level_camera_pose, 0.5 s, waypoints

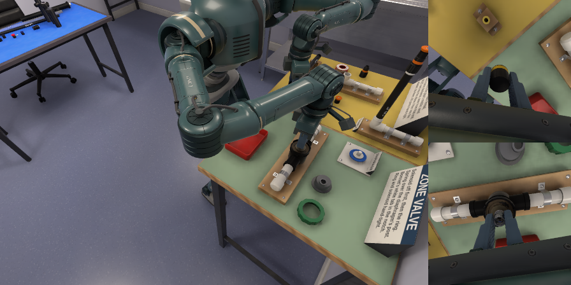R 230 536 432, 0 100 -1, -57 0 -82, 18. L 248 526 671, 0 100 0, -7 0 -100, 29. Base. Camera 638, -4 77 63, 100 6 0
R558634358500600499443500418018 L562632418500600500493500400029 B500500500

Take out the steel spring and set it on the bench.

R569631354500600499444500417011 L562631418500600500493500400000
